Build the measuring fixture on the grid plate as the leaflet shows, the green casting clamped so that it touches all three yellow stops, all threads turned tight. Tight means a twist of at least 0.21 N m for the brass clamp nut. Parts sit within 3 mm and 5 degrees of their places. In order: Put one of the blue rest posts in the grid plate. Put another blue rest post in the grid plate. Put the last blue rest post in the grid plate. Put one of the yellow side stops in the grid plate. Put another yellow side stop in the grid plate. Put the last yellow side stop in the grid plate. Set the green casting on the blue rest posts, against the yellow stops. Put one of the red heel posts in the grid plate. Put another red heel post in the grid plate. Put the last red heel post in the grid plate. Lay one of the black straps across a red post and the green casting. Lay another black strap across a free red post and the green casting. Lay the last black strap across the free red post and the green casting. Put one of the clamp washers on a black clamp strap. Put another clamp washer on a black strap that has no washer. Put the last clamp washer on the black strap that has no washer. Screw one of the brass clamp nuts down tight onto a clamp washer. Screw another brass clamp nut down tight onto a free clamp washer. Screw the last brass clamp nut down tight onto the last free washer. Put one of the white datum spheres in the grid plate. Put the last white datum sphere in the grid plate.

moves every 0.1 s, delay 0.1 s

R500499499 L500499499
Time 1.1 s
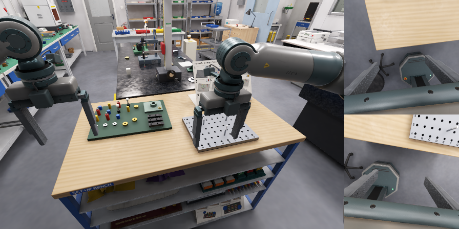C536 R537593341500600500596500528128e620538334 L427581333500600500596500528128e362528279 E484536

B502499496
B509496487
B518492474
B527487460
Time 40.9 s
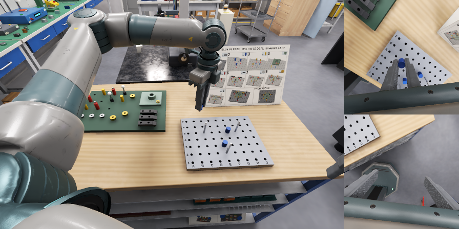C545 R608589281500600500586500449128e660535216 L534606363499600500565501576018e452536369 E531545

L531550485501498499500
L518556491
L508549496
L502538497500499499500
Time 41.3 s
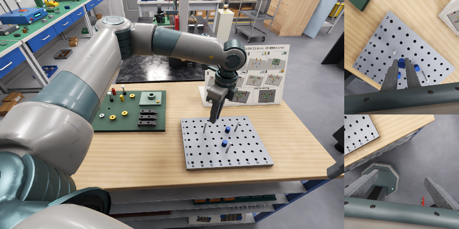C545 R608589281500600500586500449128e660535216 L544621359499600500563500577018e461544370 E531545

L500523498
L499511499
hold
hold
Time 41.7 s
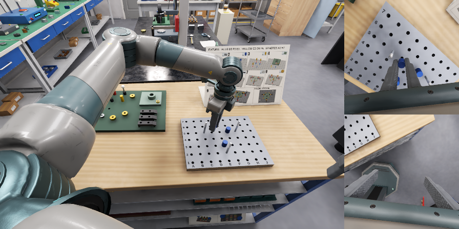C545 R608589281500600500586500449128e660535216 L545629358500600500563500578018e461548370 E531545

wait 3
L498499499
L497499500
hold
hold
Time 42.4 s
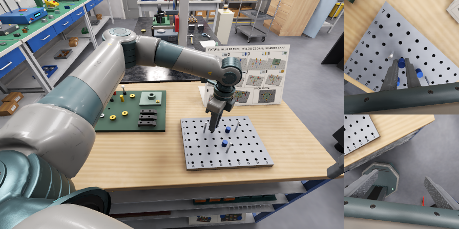C545 R608589281500600500586500449128e660535216 L544629359500600500563500578018e461548370 E531545

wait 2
L499500499
L499502500
L499505500
L499506500
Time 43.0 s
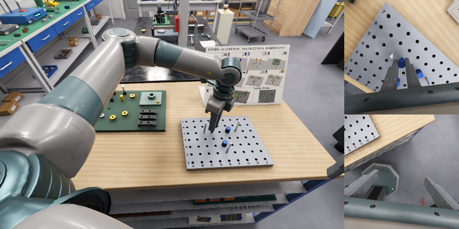C545 R608589281500600500586500449128e660535216 L544629359500600500563500578018e461548370 E531545

L499507500
L499507500
L499507499
L499507499
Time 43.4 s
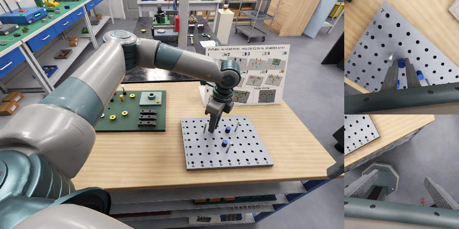C545 R608589281500600500586500449128e660535216 L544632359500600500563500578018e461550370 E531545

L499507499
L499507499
hold
hold
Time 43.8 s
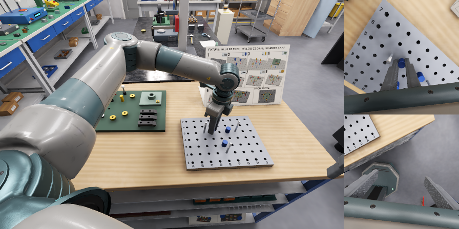C545 R608589281500600500586500449128e660535216 L544634359500600500563500578018e461551370 E531545

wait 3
L499500499500500500512
hold
hold
L499499500
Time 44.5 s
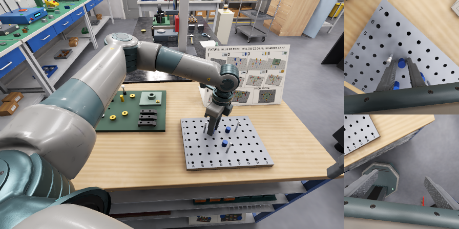C545 R608589281500600500586500449128e660535216 L544635359500600500563500578030e462551370 E531545

L499493500
L498481500
L497464500e496480500
L495446501500501500500e495469499
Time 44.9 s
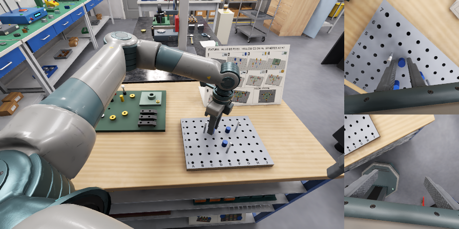C545 R608589281500600500586500449128e660535216 L544630359500600500563500578030e461549370 E531545

L487438505500502500500e484465499
L475438512e474466498
L460451519500502500500
L446469526500502500500
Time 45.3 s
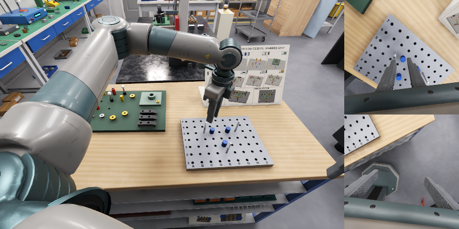C545 R608589281500600500586500449128e660535216 L538611362500600500564499577030e453538370 E531545

L437485530500502500500
L432495533500502500500
L431498533500503500500e436505491
L430499533e438505488
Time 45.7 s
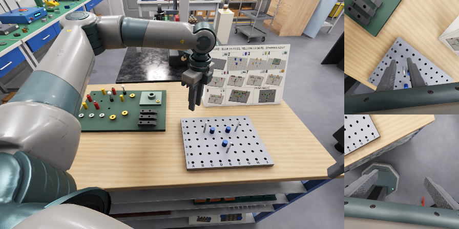C545 R608589281500600500586500449128e660535216 L518608372501600500566499575030e433538368 E531545

L430499533500502501500e442505486
L430500533500502501500e445507484
L430500534500502501500e447507482
L430500534500502501500e449507480
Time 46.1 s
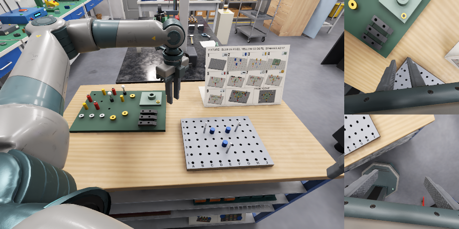C545 R608589281500600500586500449128e660535216 L496608383501600500568500573030e413540362 E531545

L431499534500502500500e453506479
L431499533500502500500
L431499533500503501500
L431499533
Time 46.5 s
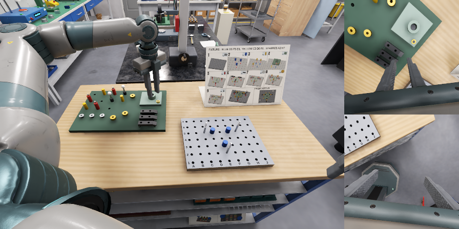C545 R608589281500600500586500449128e660535216 L474608394501600500570500572030e398542355 E531545

L431500533501502501500
L431502533501502500500
L431507532501502501500
L433515531500502501500e480505485
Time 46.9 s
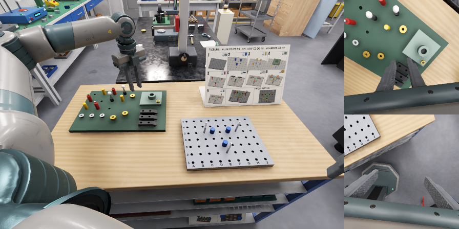C545 R608589281500600500586500449128e660535216 L453609405501600500572500570030e388545349 E531545

L440525528500502501500
L450536524501502501500
L464540517501502501500
L478537510
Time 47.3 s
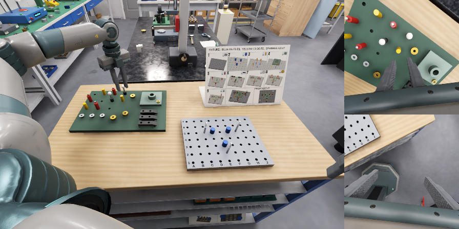C545 R608589281500600500586500449128e661535216 L436619413500600499573500568030e384548346 E531545

L489527504501501500500
L496515500501501500500
hold
hold
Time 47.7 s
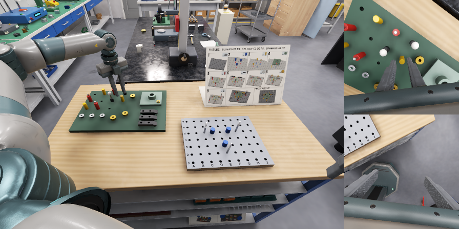C545 R608589281500600500586500449128e660535216 L433626414500600500574500567030e383550345 E531545

hold
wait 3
L502498499
hold
hold
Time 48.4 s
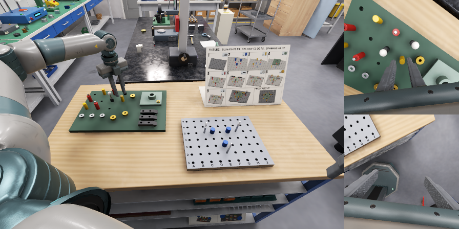C545 R608589281500600500586500449128e660535216 L433626414500600500574500567030e383550345 E531545

hold
hold
L501503498
L501508497
L501515497
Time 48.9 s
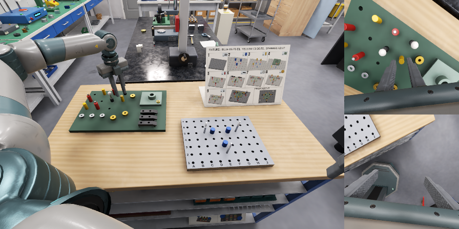C545 R608589281500600500586500449128e660535216 L434627414500600500574500567030e384550345 E531545

L501518498
L501516498
L500511499
L500505499
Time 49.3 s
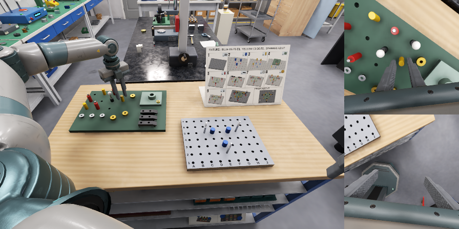C545 R608589281500600500586500449128e660535216 L434632414500600500574500567030e384552346 E531545

hold
hold
hold
L500499499500500500470
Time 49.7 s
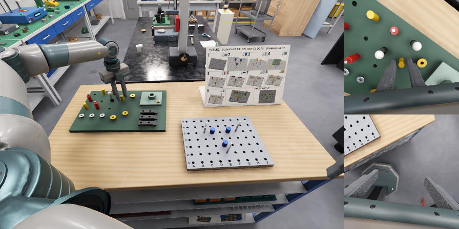C545 R608589281500600500586500449128e660535216 L434633414500600500574500567030e384552346 E531545

hold
hold
hold
L501497499
L501488499
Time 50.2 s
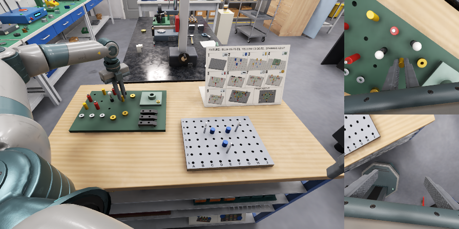C545 R608589281500600500586500449128e660535216 L434633414500600500574500567014e384552346 E531545

L503477498
L517469492500501500500
L535468486500503500500
L551474480500505500500e516490512
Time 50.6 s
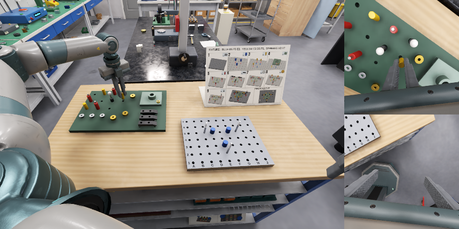C545 R608589281500600500586500449128e661535216 L438626413500600500575500566014e385550346 E531545

L561481477500505500500e523492517
L565488475500506500500e528492520
L567493474500506500500e531494521
L567494474500506500500
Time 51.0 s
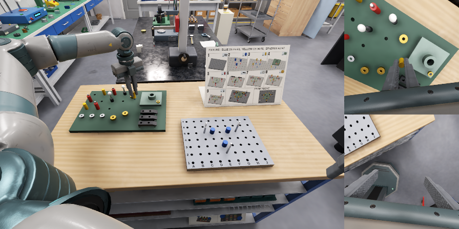C545 R608589281500600500586500449128e660535216 L458622406500600500579500562014e392548352 E531545

L567496474500506500500
L568497474499506499500
L568498474499506499500
L568498474500506499500e548495522
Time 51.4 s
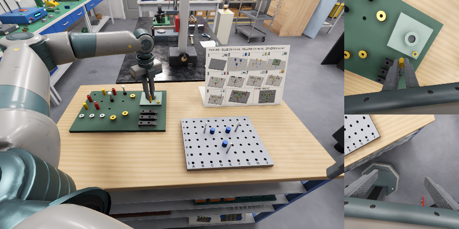C545 R608589281500600500586500449128e660535216 L479621398500600500583500556014e404547359 E531545

L567499473500506500500
L567499473500506500500
L568498474500507499500
L568499474500507499500
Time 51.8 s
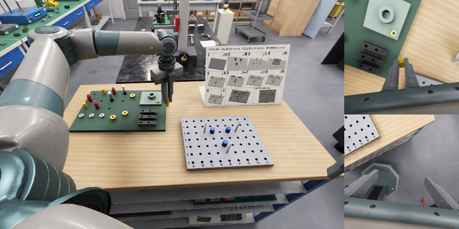C545 R608589281500600500586500449128e660535216 L501620390499600500586500551014e420545365 E531545

L567499474500506499500
L567499474500506500500e563498512
L567500474500506500500e564499509
L567500474500506499500e565498506
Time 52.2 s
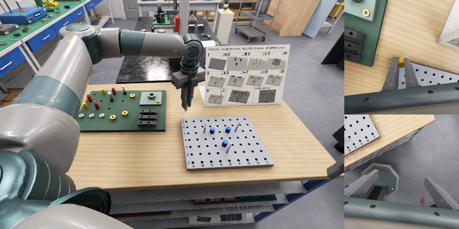C545 R608589281500600500586500449128e660535216 L522621382499600500590501545014e439545369 E531545

L567502474500506499500
L567502475500506499500
L566504475500506499500
L563506476501507499500
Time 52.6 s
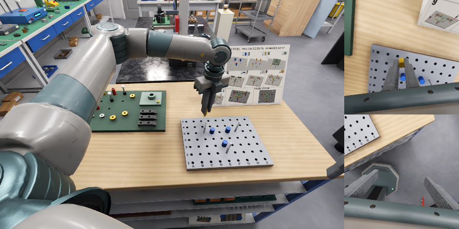C545 R608589281500600500586500449128e660535216 L544622375500600499592501538014e459545370 E531545

L558508477501506499500
L545511482501505499500
L531512487500504499500
L517509493
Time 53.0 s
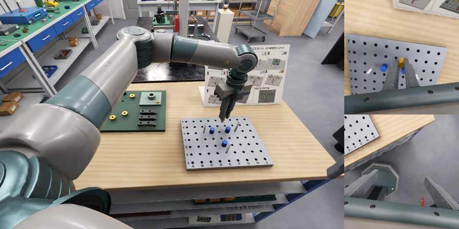C545 R608589281500600500586500449128e659535216 L559625369500600500594500533014e475547368 E531545

R498499500 L507505497
L501501498500501500500
L499500499
hold
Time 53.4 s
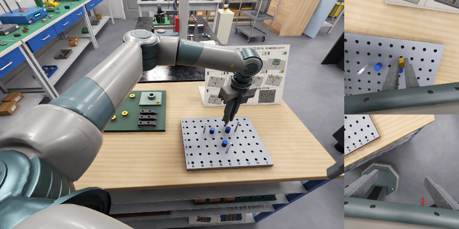C545 R608589281500600500586500449128e660535216 L562626368500600500595500531014e477548367 E531545

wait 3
L498499500
L497499500
hold
L497499500
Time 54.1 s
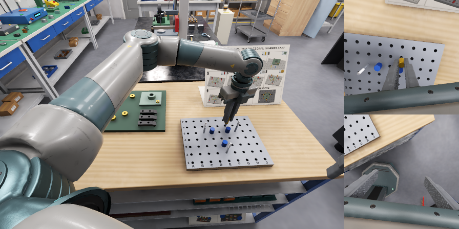C545 R608589281500600500586500449128e660535216 L561627368500600500595500531014e477549367 E531545

hold
hold
hold
L499500499
L499503500
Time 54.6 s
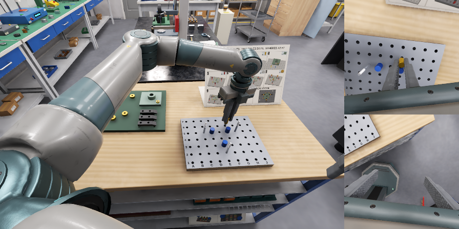C545 R608589281500600500586500449128e660535216 L561627368500600500595500531014e476549367 E531545

L499505500
L499506500
L499506499
L499507499
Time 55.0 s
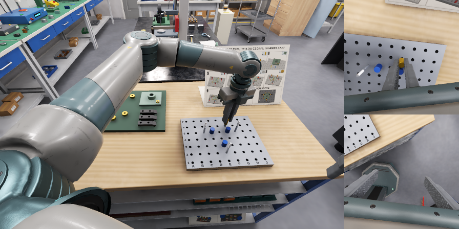C545 R608589281500600500586500449128e660535216 L561629369500600500595500531014e477550367 E531545

L499507499
L499507500
L499507500
L499506500
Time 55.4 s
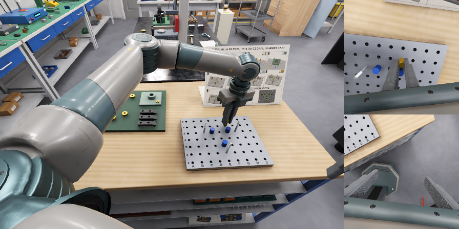C545 R608589281500600500586500449128e660535216 L561631368500600500595500531014e477551367 E531545

hold
hold
hold
hold
L498501499500500500516
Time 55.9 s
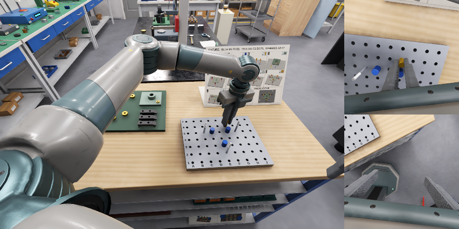C545 R608589281500600500586500449128e660535216 L561632369500600500595500531014e477552367 E531545

hold
hold
hold
L499494500
L499484500
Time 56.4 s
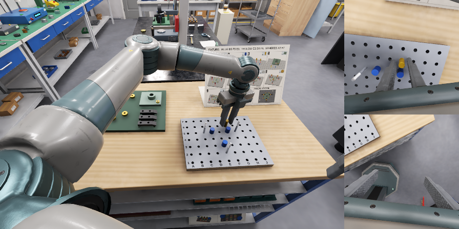C545 R608589281500600500586500449128e660535216 L561632368500600500595500531030e477552367 E531545

L493472502
L480462507500498500500
L464458513500497500500e464476506
L449464518500496500500e452479507
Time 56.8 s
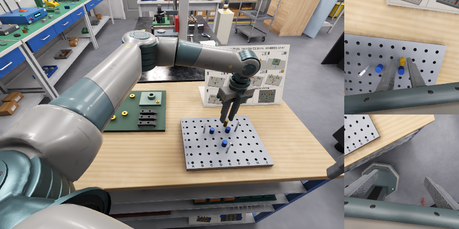C545 R608589281500600500586500449128e660535216 L558624370500600500595500532030e471546368 E531545

L439473522500495500500e443484506
L434483524500495500500e439491504
L432488525500495500500e439496502
L432492525499495500500e439498499
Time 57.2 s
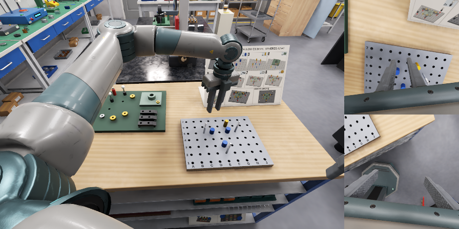C545 R608589281500600500586500449128e660535216 L540616377500600501593499537030e452542370 E531545

L431494525499495500500
L431497525500495500500
L431498525500495501500
L431499525500495501500
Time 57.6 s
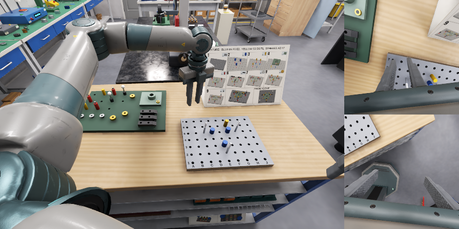C545 R608589281500600500586500449128e660535216 L519614385501600500591499542030e432542368 E531545

L431499525500495501500
L431499525500495501500e449502485
L431499525500495500500
L431499525500495500500
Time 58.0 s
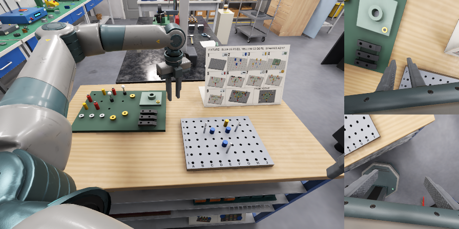C545 R608589281500600500586500449128e660535216 L497614393500600500588500547030e414543363 E531545

L431499525500495500500
L431499525500495501500
L431499525500495501500
L431499525500495501500e466503481
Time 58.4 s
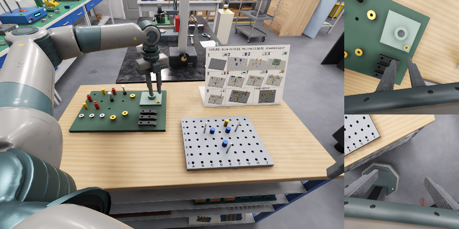C545 R608589281500600500586500449128e660535216 L475614402501600500586500552030e400545357 E531545

L431499525500495500500e470501482
L432499525501495500500
L432499525501495500500
L432500525501495501500
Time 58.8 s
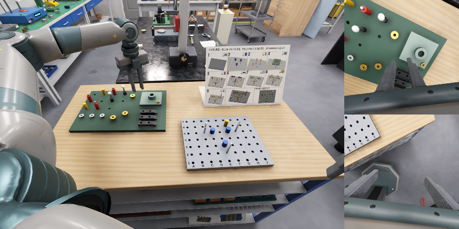C545 R608589281500600500586500449128e660535216 L453614410501600500583499556030e390545350 E531545

L432501525500495501500
L432503525500495501500
L432505524500495501500
L432508524501495501500
